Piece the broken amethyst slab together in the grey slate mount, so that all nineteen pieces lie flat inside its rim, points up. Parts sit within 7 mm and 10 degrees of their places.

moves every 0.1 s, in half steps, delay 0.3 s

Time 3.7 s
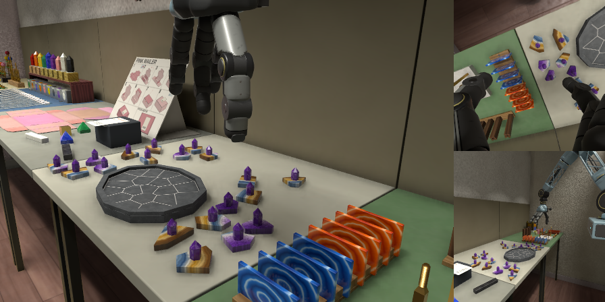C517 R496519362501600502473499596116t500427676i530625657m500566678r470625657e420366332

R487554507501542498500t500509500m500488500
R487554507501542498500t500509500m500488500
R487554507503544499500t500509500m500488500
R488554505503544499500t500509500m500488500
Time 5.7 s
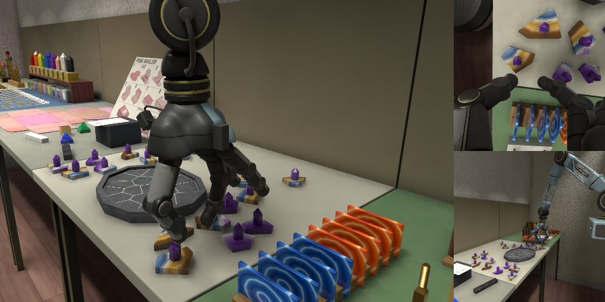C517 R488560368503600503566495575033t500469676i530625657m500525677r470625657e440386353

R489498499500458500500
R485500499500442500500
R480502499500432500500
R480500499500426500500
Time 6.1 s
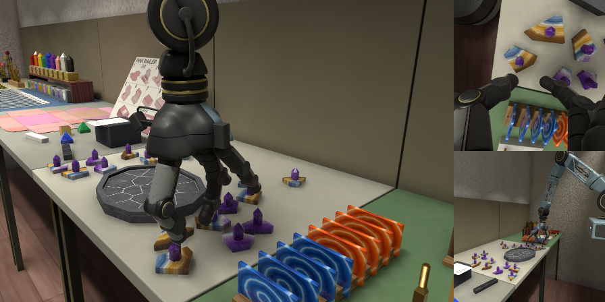C517 R487560367503600504554495584035t500469676i530625657m500527678r470625657e440386351

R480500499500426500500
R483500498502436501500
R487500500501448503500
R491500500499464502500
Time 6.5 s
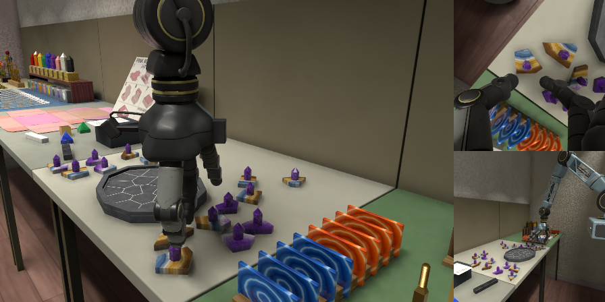C517 R483560367501600504505496600035t500470676i530625657m500528678r470625657e441385344

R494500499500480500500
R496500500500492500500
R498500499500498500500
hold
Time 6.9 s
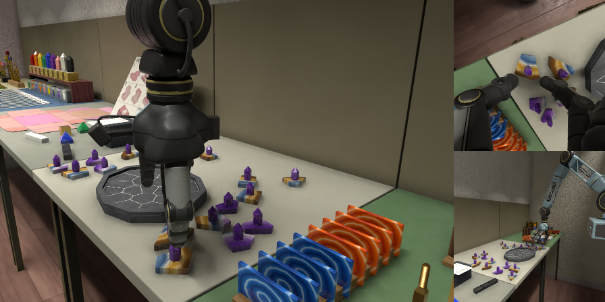C517 R481560367499600504471496596035t500470676i530625657m500528678r470625657e442386338

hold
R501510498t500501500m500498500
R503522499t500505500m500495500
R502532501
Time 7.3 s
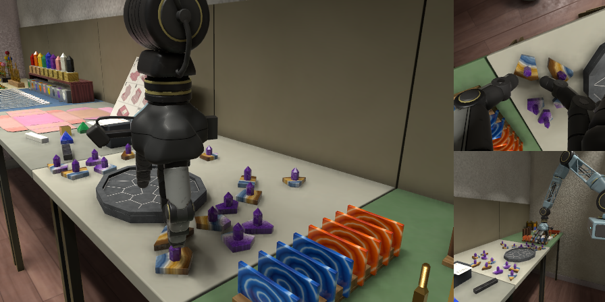C517 R480560367499600504469496595035t500470676i530625657m500528678r470625657e442386338

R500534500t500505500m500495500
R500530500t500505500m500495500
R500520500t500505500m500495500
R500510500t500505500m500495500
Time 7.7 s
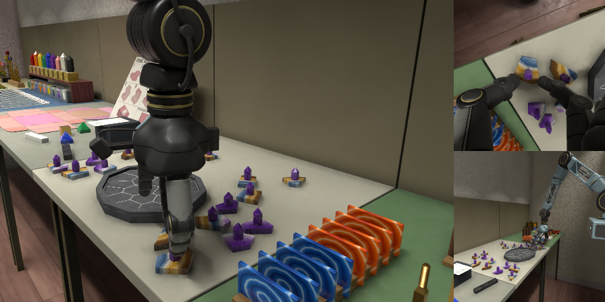C517 R480565367499600504469496595027t500473676i530625657m500523678r470625657e444389339

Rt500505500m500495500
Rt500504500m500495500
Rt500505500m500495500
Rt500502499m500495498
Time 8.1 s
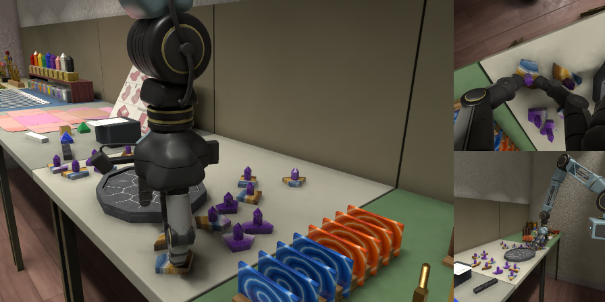C517 R480569367499600504469496595017t500478676i530625657m500518678r470625657e447392340

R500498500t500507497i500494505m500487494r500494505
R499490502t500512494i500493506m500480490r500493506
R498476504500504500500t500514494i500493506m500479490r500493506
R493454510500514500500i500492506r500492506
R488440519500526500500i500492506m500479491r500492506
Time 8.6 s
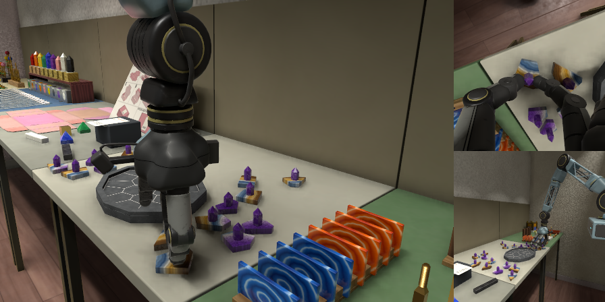C517 R481569367499600504469496595012t500480676i530624657m500516679r470624657e447392340

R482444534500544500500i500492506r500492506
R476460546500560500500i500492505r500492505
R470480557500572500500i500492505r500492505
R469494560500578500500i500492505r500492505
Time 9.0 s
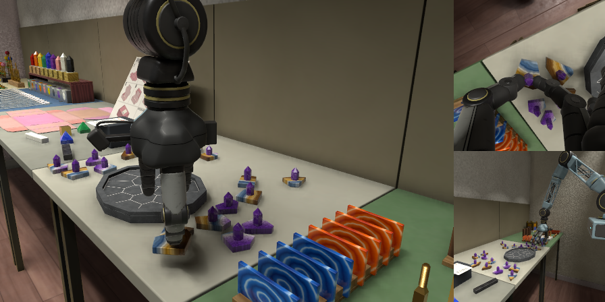C517 R479560369500600504479496598010t500481675i530614666m500514678r470614666e441385341

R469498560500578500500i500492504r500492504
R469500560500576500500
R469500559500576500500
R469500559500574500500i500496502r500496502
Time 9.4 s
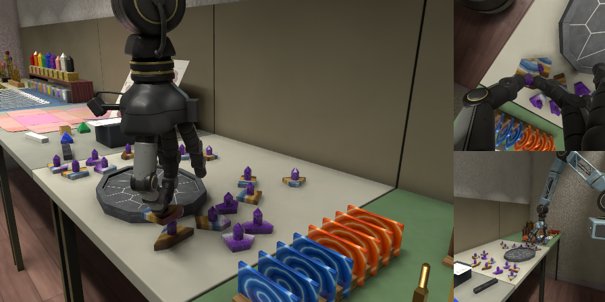C517 R474555379502600505522495597010t500481675i530606671m500514678r470606671e433380355

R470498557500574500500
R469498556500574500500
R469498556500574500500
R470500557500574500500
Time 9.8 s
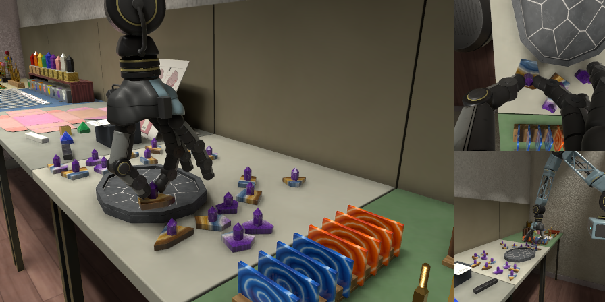C517 R468555391504600503571495570010t500481675i530598675m500514678r470598675e425379373

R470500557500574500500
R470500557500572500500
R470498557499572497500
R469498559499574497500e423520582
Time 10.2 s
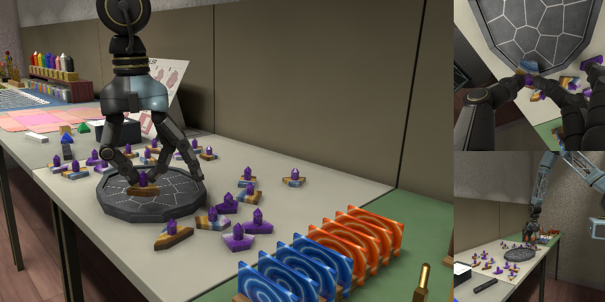C517 R461555403504600501597496522010t500481675i530595676m500514678r470595676e414380390

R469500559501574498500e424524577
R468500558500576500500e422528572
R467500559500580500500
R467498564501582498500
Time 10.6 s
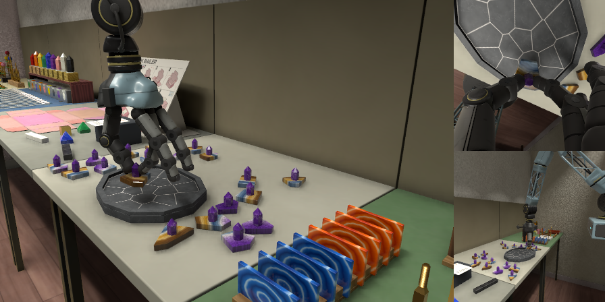C517 R455555416505600498595495468010t500481675i530595676m500514678r470595676e399383407

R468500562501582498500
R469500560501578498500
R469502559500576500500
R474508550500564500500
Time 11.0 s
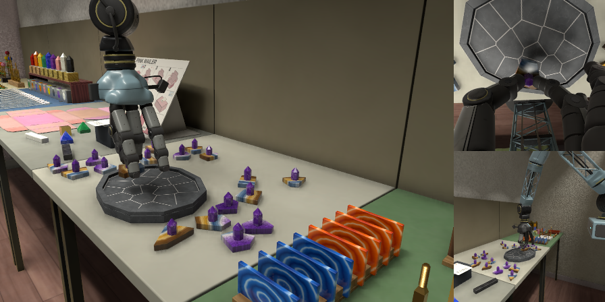C517 R447555430502600496555496416010t500481675i530595676m500514678r470595676e382389421

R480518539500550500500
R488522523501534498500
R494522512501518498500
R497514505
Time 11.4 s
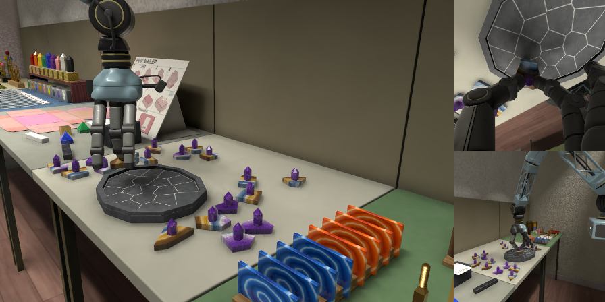C517 R440556442500600495503495400010t500481675i530595676m500514678r470595676e368397432

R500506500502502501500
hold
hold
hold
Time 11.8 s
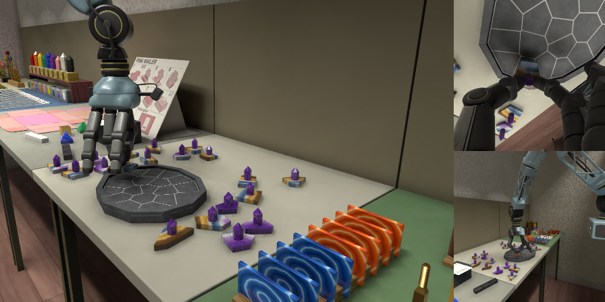C517 R438560446500600495487495401010t500481675i530595676m500514678r470595676e366402435

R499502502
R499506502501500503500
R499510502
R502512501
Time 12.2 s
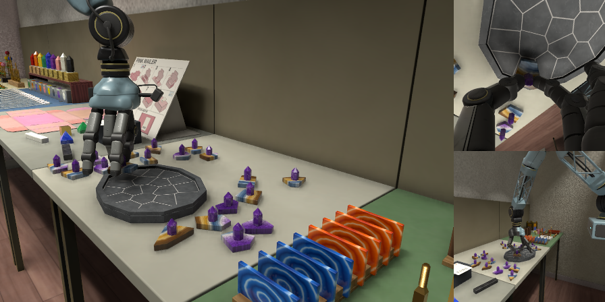C517 R438560446500600496486496401010t500481675i530595676m500514678r470595676e366402435

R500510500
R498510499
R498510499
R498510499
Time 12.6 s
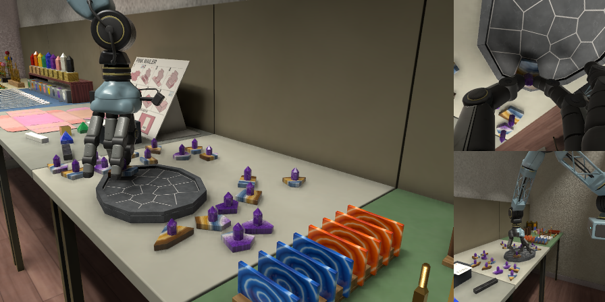C517 R438562446498600496486496401010t500481675i530595676m500514678r470595676e368403436

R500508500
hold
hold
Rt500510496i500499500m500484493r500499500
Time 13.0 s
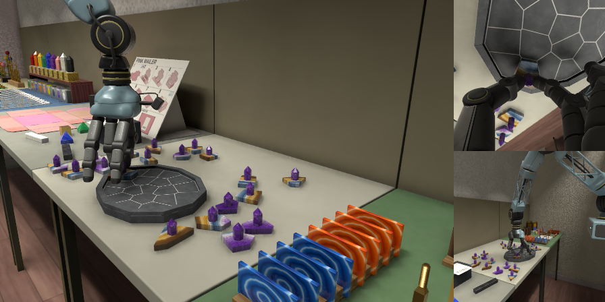C517 R438565446499600496486496401010t500481675i530595676m500514678r470595676e369404436

Rt500504499i500499500m500495498r500499500
R501498498t500499500i500501500m500501500r500501500
Ri500501500r500501500
Rt500499500
Rt500499500m500500499
R500498500t500497500m500502500
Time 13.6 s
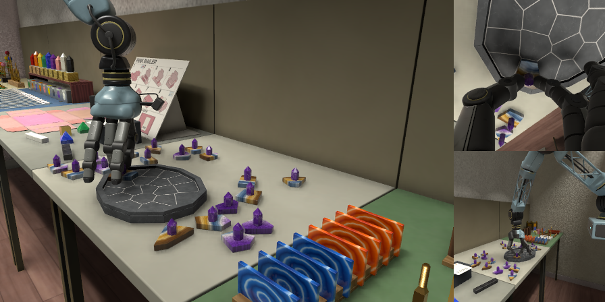C517 R438565446499600496486496401012t500481675i530595676m500516678r470595676e369405436

R500494500t500492500i500509495m500509500r500509495
R501484503t500489500i500517490m500512500r500517490
R505474507500496500500t500492500i500517490m500509500r500517490
R520466522500486500500t500496500i500516489r500516489
R536466539500476500500i500514490r500514490e499500502
R556478561500464500500i500511492r500511492
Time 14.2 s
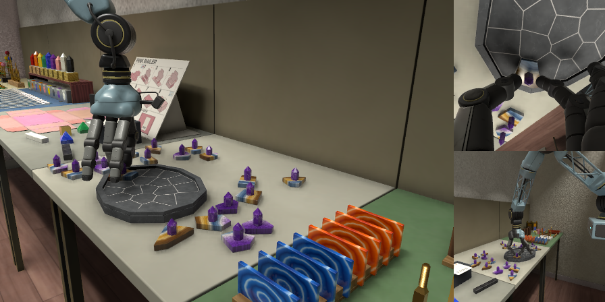C517 R438563446498600496486496401026t500474676i530603672m500523678r470603672e369404436

R570492577500452500500
R584500589500444500500i500502498r500502498
R589500594500440500500i500501499r500501499
R589500598503440499500i500502498r500502498
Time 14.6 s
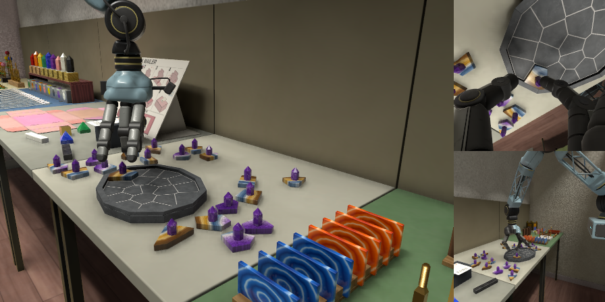C517 R445557454499600496503496400035t500470676i530622659m500528678r470622659e369404436

R589500598503440499500e567560510
R590502596503442499500i500503497r500503497e568566508
R583504591503444499500e570568505
R570510577503452499500
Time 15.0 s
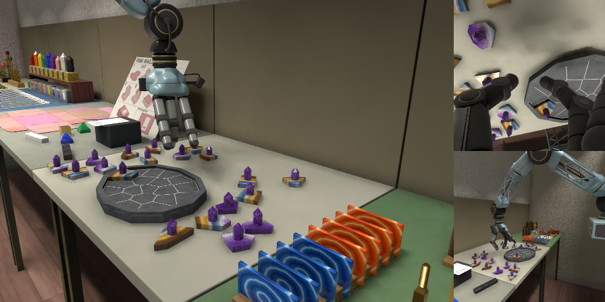C517 R461557471501600495539495408035t500470676i530622659m500528678r470622659e382414439

R554518560503462499500
R536524539503476499500r500504496
R518524521503488499500i500504496
R507514508
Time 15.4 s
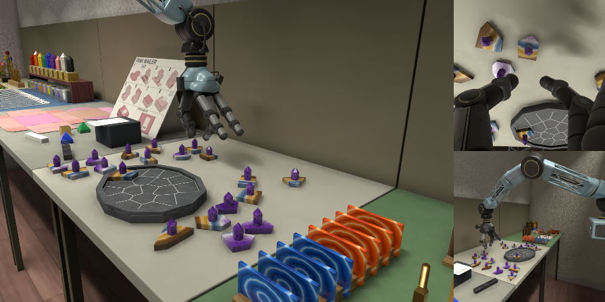C517 R481557493502600496576496435035t500470676i530622659m500528678r470622659e396429441

hold
R500500500503500499500
hold
hold
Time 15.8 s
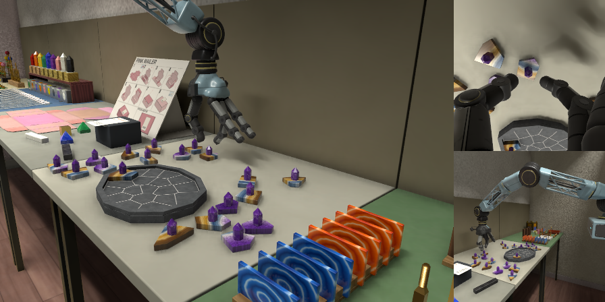C517 R486562499503600497583496445035t500470676i530622659m500528678r470622659e402437441

R501508498t500502500i500502498m500499500r500503498
R501518498t500505500m500495500
R501528498
R500528500t500505500i500503497m500495500
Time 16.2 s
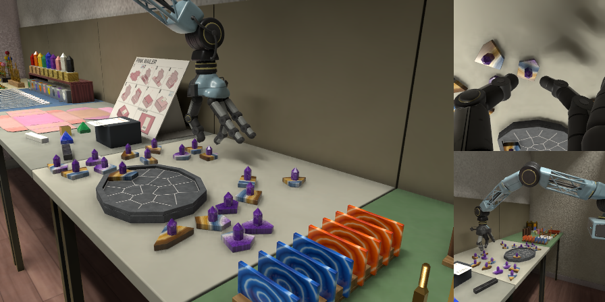C517 R486562499503600498583496445035t500470676i530622659m500528678r470622659e402437441

R500524500t500505500m500495500
R500516500t500505500m500495500
Rt500505500m500495500
Rt500505500m500495500
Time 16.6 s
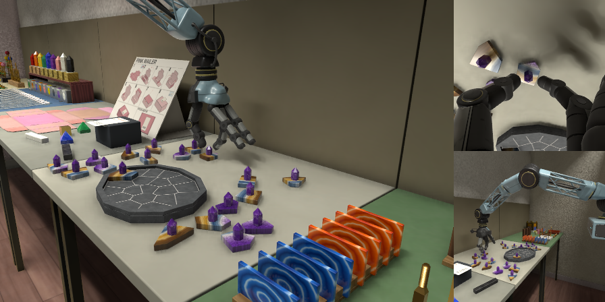C517 R486567498503600498583496445026t500474676i530621660m500523678r470624657e403440441

Rt500505500m500495500
Rt500505500m500495500
Rt500502499m500496498r500499501
R499498497t500507497i500501499m500488495r500494505
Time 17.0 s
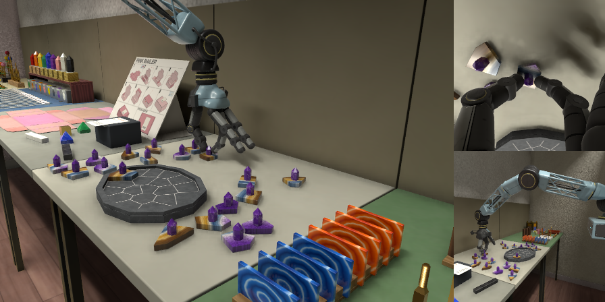C517 R486569499503600498583496445015t500479676i530620661m500518678r470625657e403441441

R499488497t500512494i500497503m500480490r500493506
R496474491t500513494i500493505m500479490r500492506
R487454473t500514495i500493506m500479491r500492506
R476444451500502500500t500513495i500493505r500492506
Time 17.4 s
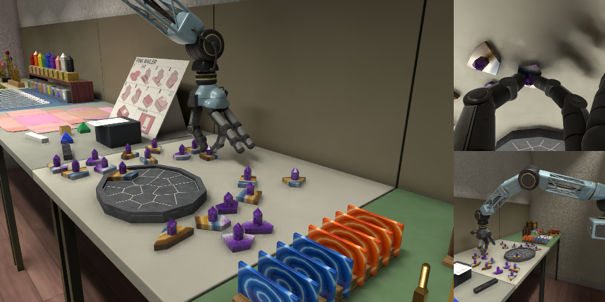C517 R486569498503600498583496445011t500481676i530620662m500516678r470622659e403441441

R460456425500504500500i500492505r500492505
R447476402499506502500i500492505r500492505e457414482
R440492385497508501500i500493504r500492505
R439496378497508501500i500493504r500492505
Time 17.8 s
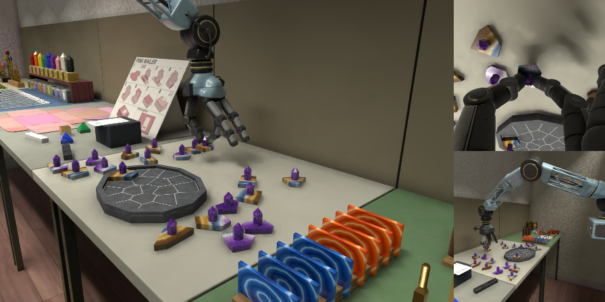C517 R482559491504600499583496444010t500482675i530611668m500515677r470612667e400430439

R437498375497506501500r500492505
R437500375499506502500i500495502r500492504
R434500375499508502500
R437498375497508501500i500497501
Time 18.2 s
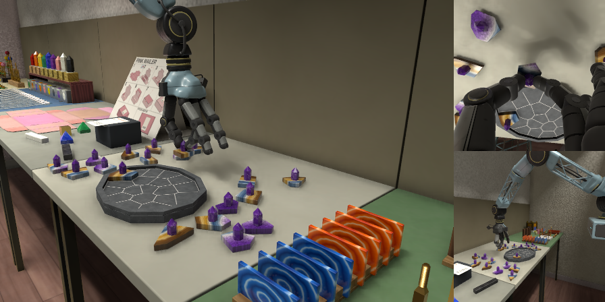C517 R470558467503600498580496440010t500482675i530602673m500515677r470603673e392411434

R436498376497508501500i500496502r500497501
R438500382497506501500
R447502398499506502500e507462461
R459504418499506502500e509474469
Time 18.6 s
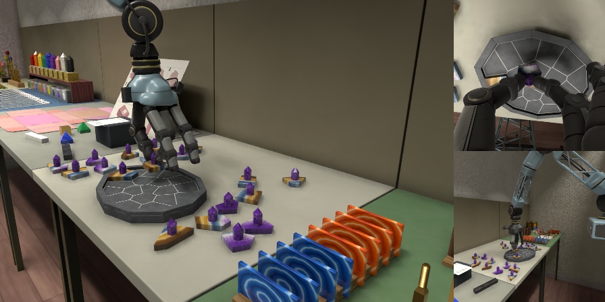C517 R456558440503600498577496436010t500482675i530598675m500515677r470596676e390396424

R471510447e515488481
R483514471e515500492
R495512488e509506500
Re503504504
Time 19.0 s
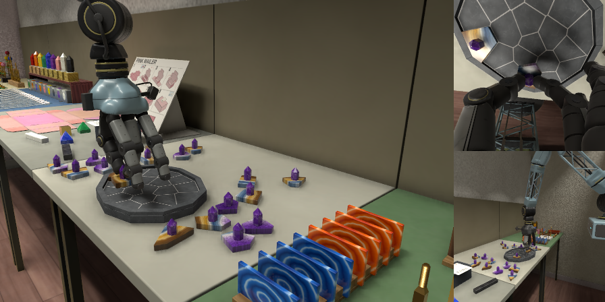C517 R445558420503600498574497433010t500482675i530595677m500515677r470594676e392386415

hold
hold
hold
R501502503
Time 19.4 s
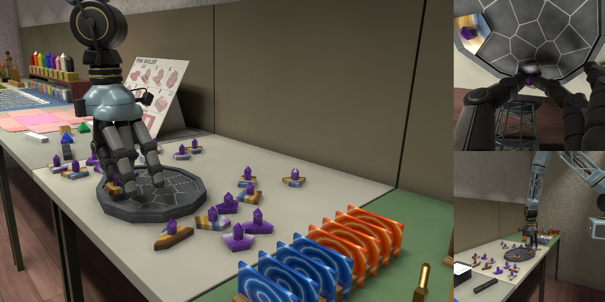C517 R444561418503600498574497433010t500482675i530595677m500515677r470594676e394386413

R501506503500502500500
R501510503
R502512501
R502512501
R500510500
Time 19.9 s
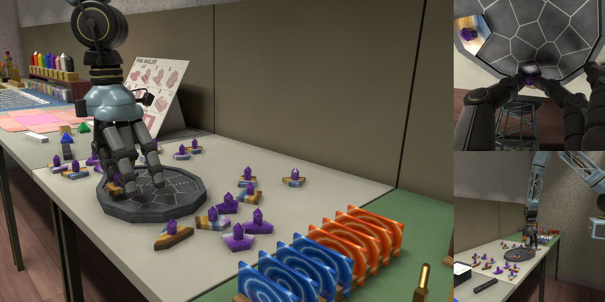C517 R444561418503600498574497432010t500482675i530595677m500515677r470594676e394387414

R498510499
R498510499
hold
hold
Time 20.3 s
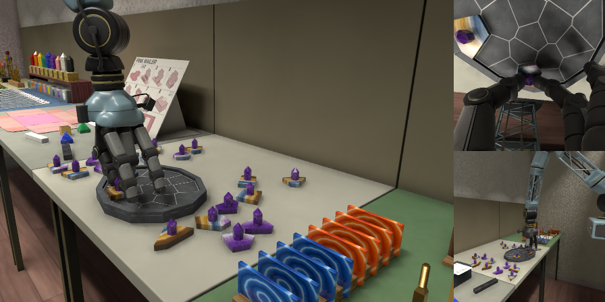C517 R445563419503600498573496432010t500482675i530595677m500515677r470594676e396389415

Rt500510496m500484494
Rt500503499m500494498
R500498500t500499500m500501500
hold
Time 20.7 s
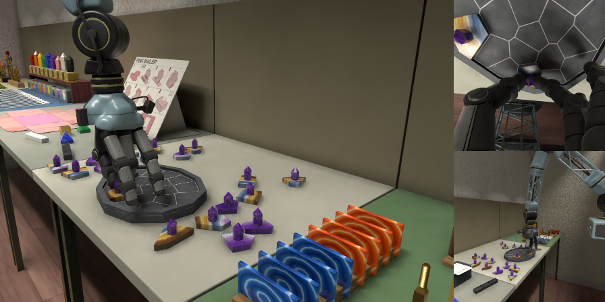C517 R444565419503600498573496432010t500482675i530595677m500515677r470594676e397390415

Rt500499500
Rm500500499
R501498498t500497500m500502500
R500494500t500493500i500510495m500508500r500510495
R498486504500498500500t500489500i500517491m500511500r500519489
R497478510500496500500t500492500i500519489m500509500r500520489
R494474529500490500500i500516489r500519487
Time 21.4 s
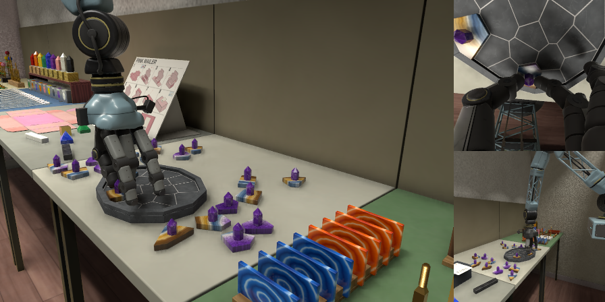C517 R444565419503600498573496432014t500480676i530595677m500517678r470594676e397389415

R491474552500480500500i500512490r500512491
R483484579498470499500i500510492r500509493
R479494602500462500500i500507494
R476500616500456500500
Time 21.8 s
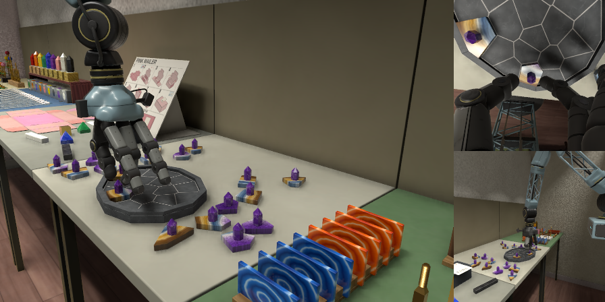C517 R444561420503600498575497434033t500471676i530612667m500527678r470613666e393387415

R476500623500452500500
R475500627501452498500i500501499
R472500627501452498500
R473498626502452501500
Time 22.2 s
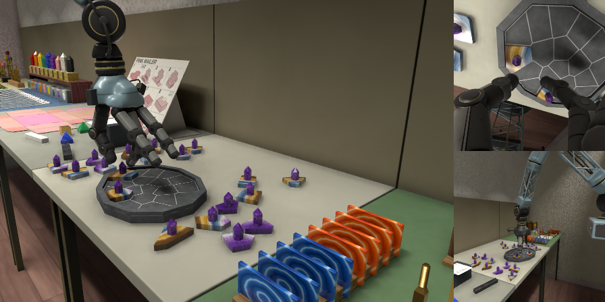C517 R440558441503600498590496457035t500470676i530623658m500528678r470624657e383389421

R476498625502452501500r500500499
R476500623502452501500
R475502618502454501500r500501499
R480502600503462499500
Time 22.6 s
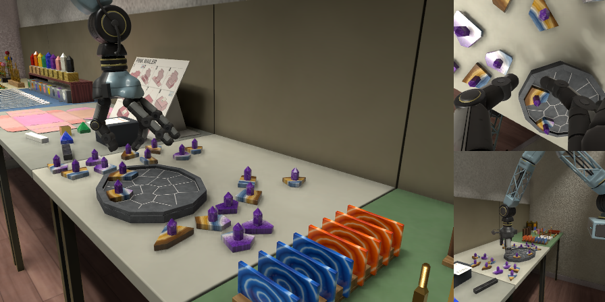C517 R434558468504600499600496492035t500470676i530624657m500528678r470624657e376395429

R484504578503472499500
R490508549503482499500
R493514526502490501500
R497510510502496501500
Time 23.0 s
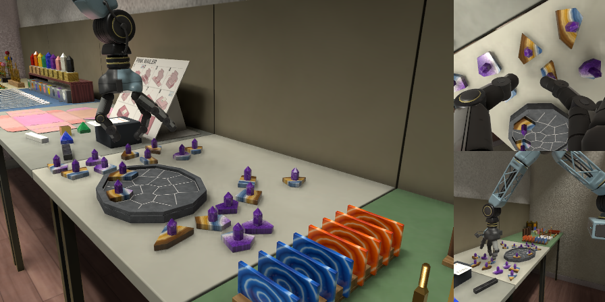C517 R429558493504600501597496525035t500470676i530624657m500528678r470625656e374403435

hold
R501500498
hold
hold
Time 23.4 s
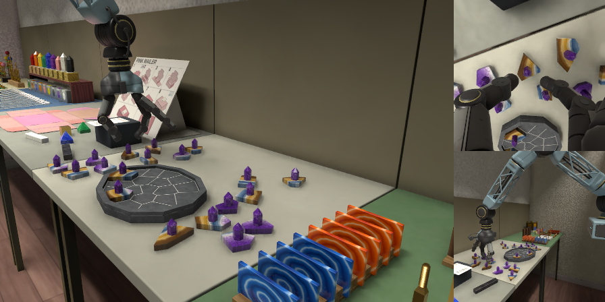C517 R427560500504600502594496534035t500470676i530624657m500528678r470625657e375407437

hold
R498510499500502500500t500503500m500497500
R498520499t500505500m500496500
R498530499498502499500
